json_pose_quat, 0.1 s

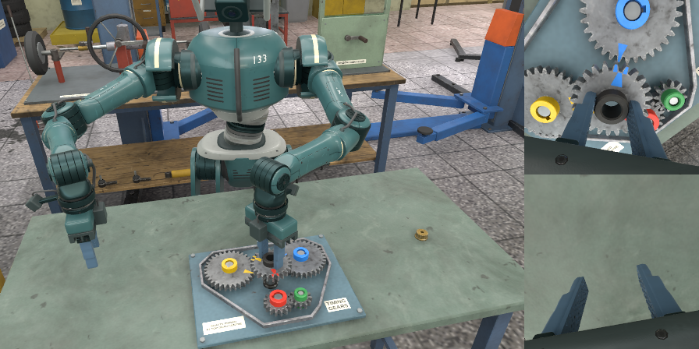R 563 -316 961, 1 0 -100, -97 -23 -1, 56. L 576 64 938, 0 1 -100, 77 64 0, 36. Base. Camera 1269 22 1572, -85 3 -52, 4 100 -1
{"right": {"position": [0.563, -0.316, 0.961], "rotation": [0.003, -0.785, 0.620, -0.002], "gripper": 0.056}, "left": {"position": [0.576, 0.064, 0.938], "rotation": [0.002, -0.423, -0.906, -0.002], "gripper": 0.036}, "base": [0.000, 0.000, 0.000]}

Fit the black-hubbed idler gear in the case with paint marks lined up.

{"right": {"position": [0.563, -0.316, 0.962]}, "left": {"position": [0.576, 0.063, 0.936], "gripper": 0.000}}
